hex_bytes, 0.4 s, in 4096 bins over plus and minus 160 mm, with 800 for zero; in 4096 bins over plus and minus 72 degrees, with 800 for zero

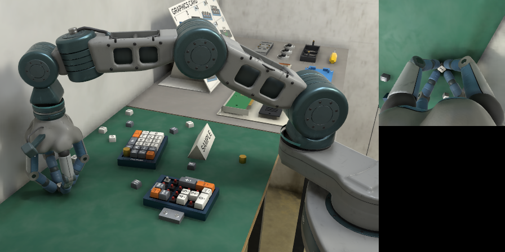R -267 511 725, 0 100 0, -61 0 79, 21, tips 0 -20 157, 19 0 158, 0 20 157, -20 0 158. Base. Camera 530, 1 46 89, 100 -1 0

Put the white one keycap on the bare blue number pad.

8087F880A800800800F8B8008597D477E8007BC8007717C08838007BC800800800
